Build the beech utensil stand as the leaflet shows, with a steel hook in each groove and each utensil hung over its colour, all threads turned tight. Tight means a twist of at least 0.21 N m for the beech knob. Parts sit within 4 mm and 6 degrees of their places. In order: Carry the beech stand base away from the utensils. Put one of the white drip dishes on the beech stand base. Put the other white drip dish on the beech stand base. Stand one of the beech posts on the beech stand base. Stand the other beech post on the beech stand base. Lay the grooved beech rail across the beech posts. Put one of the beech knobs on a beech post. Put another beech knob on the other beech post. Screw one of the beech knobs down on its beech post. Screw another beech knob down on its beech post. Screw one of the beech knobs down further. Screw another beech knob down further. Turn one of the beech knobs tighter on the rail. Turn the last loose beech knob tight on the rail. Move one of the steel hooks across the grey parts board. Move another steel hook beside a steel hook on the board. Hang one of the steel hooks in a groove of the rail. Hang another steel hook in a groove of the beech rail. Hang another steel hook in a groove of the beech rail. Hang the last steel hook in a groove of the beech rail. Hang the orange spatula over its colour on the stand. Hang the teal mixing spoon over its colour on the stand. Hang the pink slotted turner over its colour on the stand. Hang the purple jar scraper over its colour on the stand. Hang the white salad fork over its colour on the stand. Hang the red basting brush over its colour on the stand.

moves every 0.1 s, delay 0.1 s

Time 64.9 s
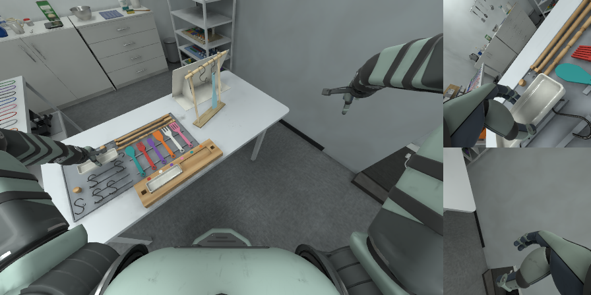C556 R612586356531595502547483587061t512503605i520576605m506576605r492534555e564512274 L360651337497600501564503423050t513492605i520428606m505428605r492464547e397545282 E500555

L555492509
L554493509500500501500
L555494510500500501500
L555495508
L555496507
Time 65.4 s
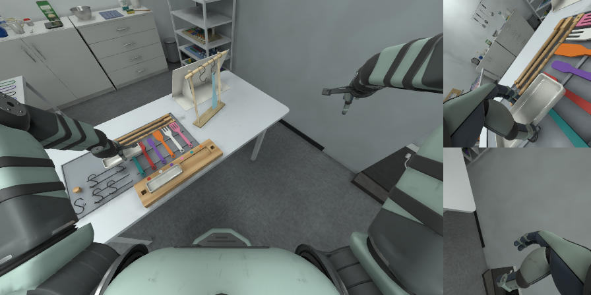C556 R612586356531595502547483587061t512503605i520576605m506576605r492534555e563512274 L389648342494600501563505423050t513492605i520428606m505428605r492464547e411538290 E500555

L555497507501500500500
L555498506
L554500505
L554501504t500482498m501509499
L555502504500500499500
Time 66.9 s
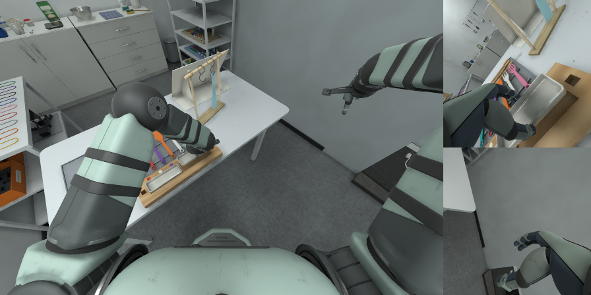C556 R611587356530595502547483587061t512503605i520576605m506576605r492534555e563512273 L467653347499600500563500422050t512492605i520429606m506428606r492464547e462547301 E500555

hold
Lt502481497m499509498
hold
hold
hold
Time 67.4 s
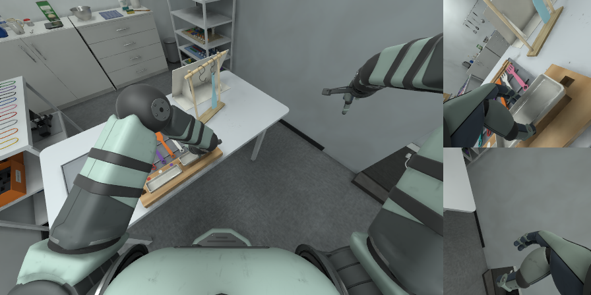C556 R611587356530595502547483587061t512503605i520576605m506576605r492534555e563512273 L468653346500600500563500422050t513492604i520429606m505428605r492464547e463547301 E500555

L498499499
L497499499
hold
hold
hold
L498503499499500495500
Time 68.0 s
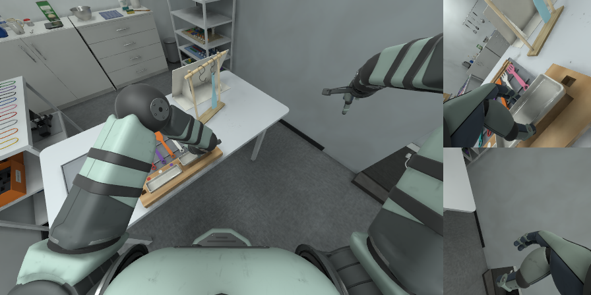C556 R611587356530595502547483587061t512503605i520576605m506576605r492534555e563512273 L467653347500600500563500422050t513492604i520429606m505428605r492464547e462547301 E500555

L497506498498500491500
L496509497498500490500
L496511497499501490500
L498510498
L499508499500500497500
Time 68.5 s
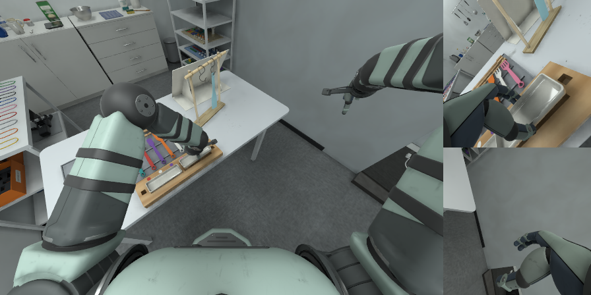C556 R611587356530595502547483587061t512503605i520576605m506576605r492534555e563512273 L467658346514599497561489422050t513492604i520429606m505428605r492464547e453548303 E500555

L498505499
L495503499
L494501499
L494500499500500501500
L497501498501500503500
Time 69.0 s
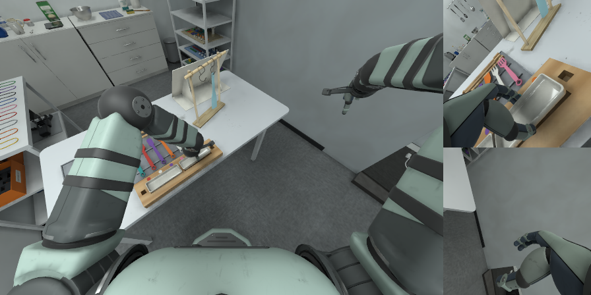C556 R611587356530595502547483587061t512503605i520576605m506576605r492534555e563512273 L465660346516599497561488422050t513492604i520429606m505429605r492464547e452549304 E500555

L499503497502500506500
L501504497502500507500
L501504498503500507500
L501503498503500506500
L501502497502500504500
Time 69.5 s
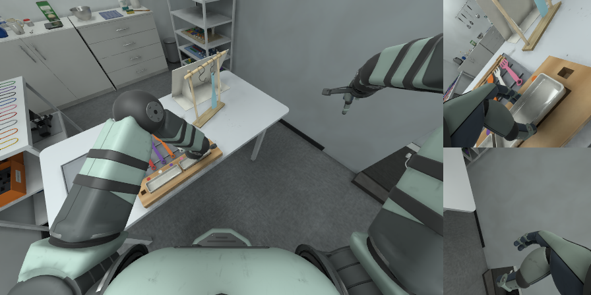C556 R611587356530595502547483587061t512503605i520576605m506576605r492534555e563512273 L466662346505600501561497421050t514492604i520429606m506429605r492464547e460553303 E500555

L500501498501500502500
hold
hold
Lt499481498i499510499m500508499
R498500498t500501500i500498500m500498500 Lt499486499i499508500m500506500
R494503498500499500500t500505500i500494500m500495500 Lt500495500i500503500m500502500
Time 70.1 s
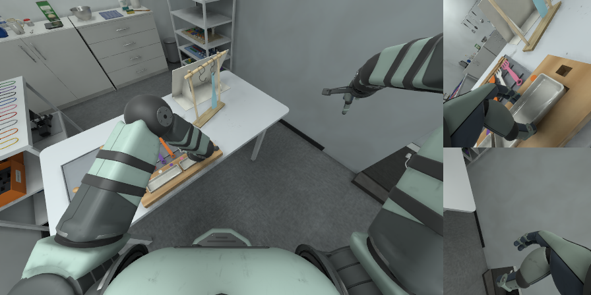C556 R611587356530595502547483587060t512503605i520576605m506576605r492534555e563512273 L466663346503600502562500421051t514492604i520429606m506429605r492464547e461554303 E500555

R487507497500498501500t500508500i500491500m500492500 Lt500501500i500499500m499500500
R475515495499496503500t500511500i500489500m500489500 Lm500499500
R465522494499494504500t500511500i500489500m500488500 L499499498i500499500
R459528493499493504500t500510500i500489500m500488500 L499494498t500501500i500499500m500499500
R455530492498492505500t500510500i500495500m500495500 L499486499t500503500i500497500m500497500
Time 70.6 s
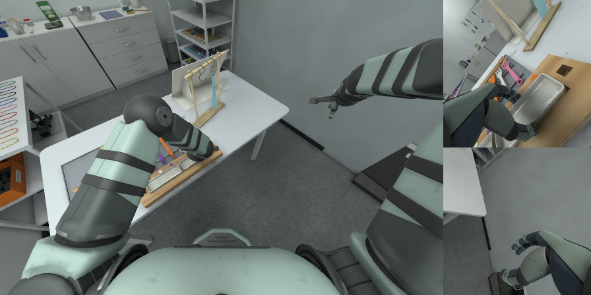C556 R597597354525597503540487591033t512516605i520561605m506561605r492534555e560512274 L466662345503600502562500421055t514494604i520426606m506427606r492464547e461553303 E500555

R455531492498491505500t500503500i500495500m500495500 L496475500500500501500t499508500i500493500m500493500r500501502
R454532492498491505500t500504500i500497500m500497500 L490466500t499506500i500495500m500495500r500501504
R455531492498492505500t500503499m500497499 L478464502500501503500r500502505
R454531492498492505500t501513497i499493499m500493498r500500499 L467464504500502504500t499500500i500501500r500501505e476472491
R454531492499492505500t500501500i500499500m500499500r500500501 L461465505499502504500r500501504e472474490
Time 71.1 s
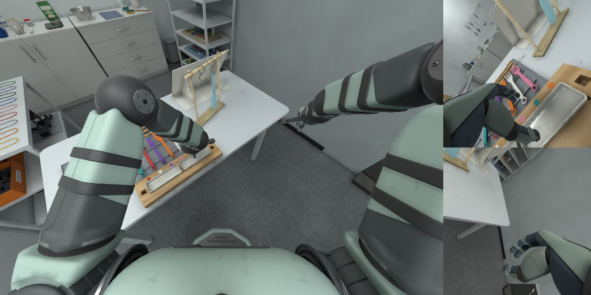C556 R573614351516599503526493596018t513524604i520555605m505555605r492534555e555515279 L457646347498600502560503420066t513500604i520421606m506421606r492466552e454540299 E500555

R454532492499492505500t501508498i499496499m500496499r500500499 L460466505499502505500r500500503e473475488
R455531493498492505500t500495501i500503500m500503501r500500501 L460466504500502505500e476477487
R455531493498492505500 L460466504500502505500
R456531493499492505500 L460466504499502505500
R456531492499492505500 L461467504499502505500
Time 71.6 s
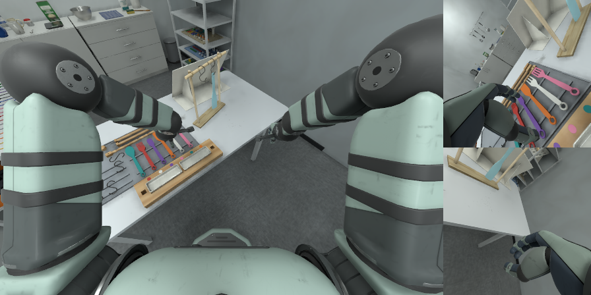C556 R549631348507600502512497599019t513524604i520555605m506555605r492534556e548523288 L436628350490599502557507418065t513500605i520422606m506421606r492466555e441526291 E500555

R458529493498492505500 L461466505500502505500
R463526494498493505500 L461466505500502505500
R473519495499495504500 L461465504500502505500
R484512496500497502500 L461466504500503505500
R493505498 L461466504500503505500
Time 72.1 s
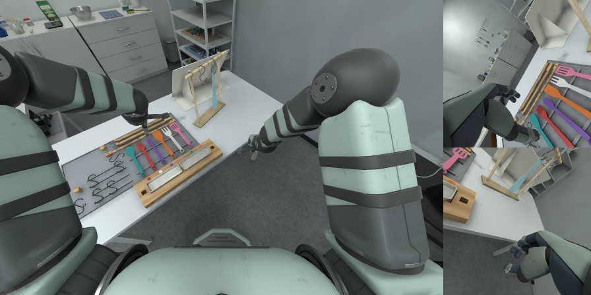C556 R532643345500600500501500600020t513523604i520556605m506556605r492534556e542531294 L415610353481598502552512416065t513500605i520422606m506421606r492466555e431518281 E500555

L461466504500502505500
L461466504500502505500
L462466505500502505500
L464468504500502505500
L469472503500502504500
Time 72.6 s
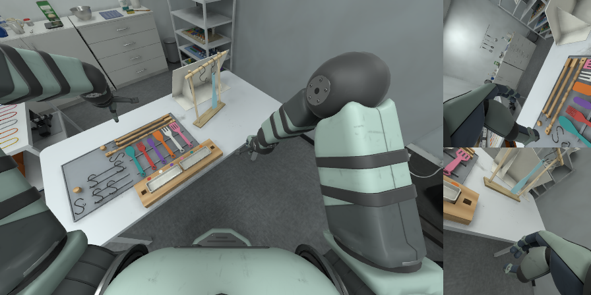C556 R531644345500600500501500600020t513523604i520556605m506556605r492534556e542532294 L394593356472596503547516413065t513500605i520422606m506421606r492466555e424514273 E500555

L478479502500501503500
L487486501500501502500
L495494500
L499497499500500501500
hold
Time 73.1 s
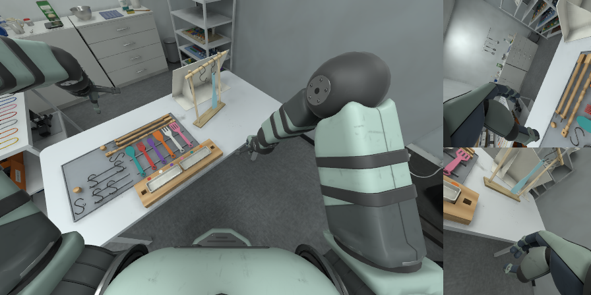C556 R532644345500600500501500600020t513523604i520556605m506556605r492534556e542532294 L387587357470595503546517413065t513500605i520422606m506421606r492466555e422514271 E500555

hold
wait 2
L502499499
L503499499
hold
hold
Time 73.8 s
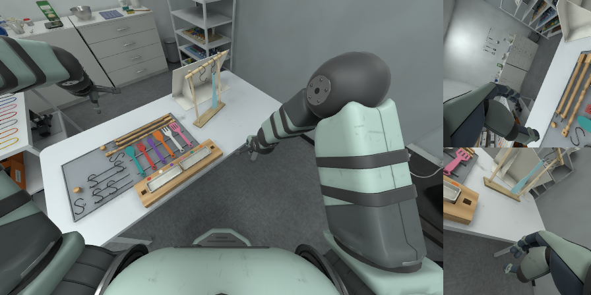C556 R532644345500600500501500600020t513523604i520556605m506556605r492534556e542532294 L387587357469595503546517413065t513500605i520422606m506421606r492466555e422514271 E500555

hold
B501500502
B506502509
B513505521
L500501501 B521509534
B528513546
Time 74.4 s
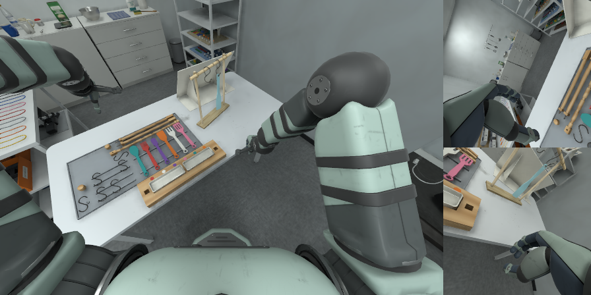C556 R531644346500600500501500600020t513523604i520556605m506556605r492534556e541532295 L387586358469595503546518413065t513500605i520422606m506421606r492466555e421514273 E500555

B535516557
B540518565
B543519571
B545521575
B547522578
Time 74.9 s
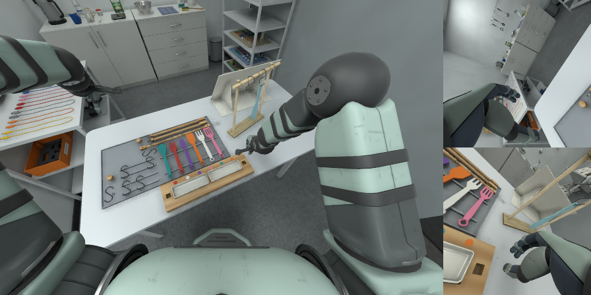C556 R531644345500600500501500600020t513523604i520556605m506556605r492534556e542532294 L387587358469595503546517413065t513500605i520422606m506421606r492466555e422514271 E500555

B547522577
B546522576
B543521572
B539518566
B533515556
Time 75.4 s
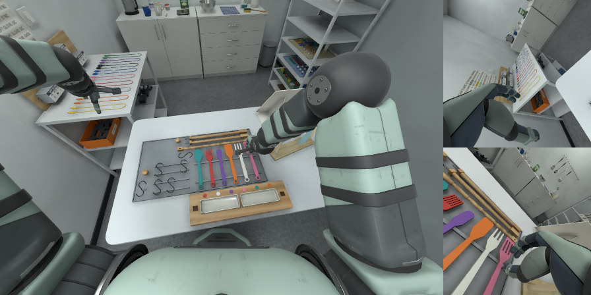C556 R532644345500600499501501600020t513523604i520556605m506556605r492534556e543531293 L388587357469595502546517413065t513500605i520422606m506421606r492466555e423513270 E500555

B528512547
B522509535
B514506523
B506503510
hold
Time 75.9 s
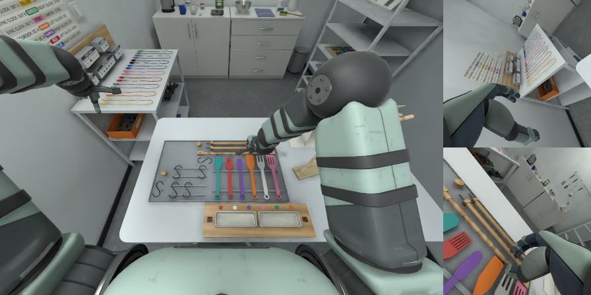C556 R532644345500600500501500600020t513523604i520556605m506556605r492534556e543531293 L388587357469595502546517413065t513500605i520422606m506421606r492466555e423513270 E500555

hold
hold
hold
hold
hold
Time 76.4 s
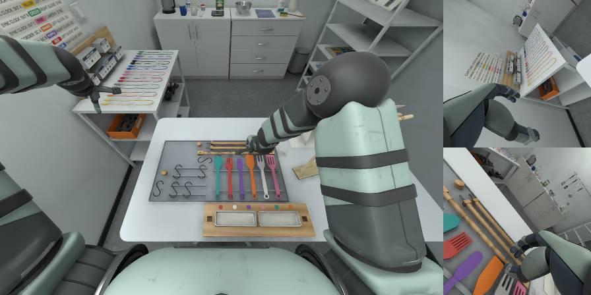C556 R532644346500600500501500600020t513523604i520556605m506556605r492534556e542532294 L387587358469595503546517413065t513500605i520422606m506421606r492466555e422514272 E500555

L501498498
hold
hold
hold
R501502504
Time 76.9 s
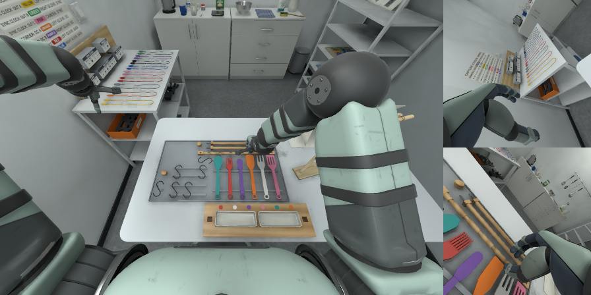C556 R532644345500600500501500600020t513523604i520556605m506556605r492534556e542532294 L387587358469595503546517413065t513500605i520422606m506421606r492466555e422514272 E500555

R501505509
R501510518
R501514526
R501518534
R502520538
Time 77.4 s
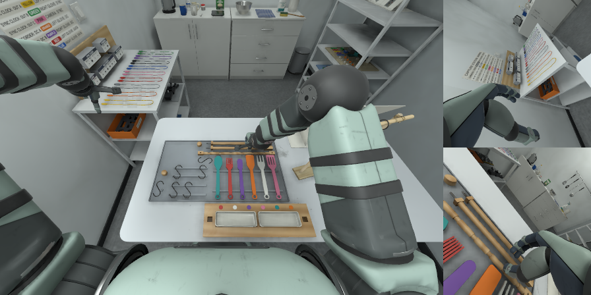C556 R532650357500600500501500600020t513523604i520556605m506556605r492534556e543541299 L387587358469595503546517413065t513500605i520422606m506421606r492466555e422514271 E500555

R502520536
R501517530501499500500
R501511521
R501506512
R501502505
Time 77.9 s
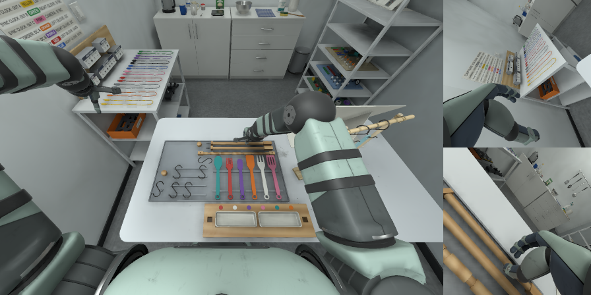C556 R532658371500600500500500600020t513523604i520556605m506556605r492534556e543554304 L387587357469595503546517413065t513500605i520422606m506421606r492466555e422513271 E500555

hold
hold
R500504500
R499509501501500500500
R498516502502500500500
R497520503503500500500
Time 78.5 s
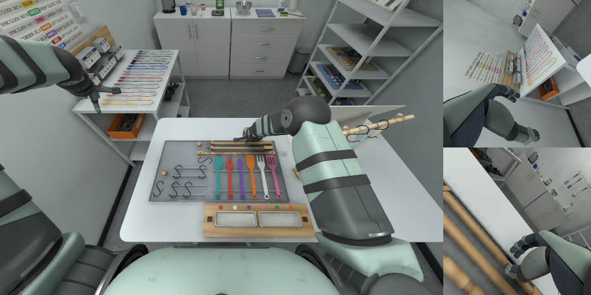C556 R532661372500600501500499600020t513523604i520556605m506556605r492534556e543558305 L387587357469595503546517413065t513500605i520422606m506421606r492466555e422513271 E500555

R498519502
R499514500
R500509497
R500506495
R501505495
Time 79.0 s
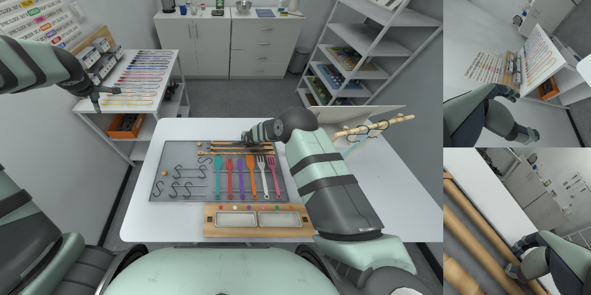C556 R531669373500600503500497600019t513524604i520556605m506556605r492534556e542565306 L387587357469595503546517413065t513500605i520422606m506421606r492466555e422513271 E500555

R501504495
hold
Rt499497501
hold
Rt499495502
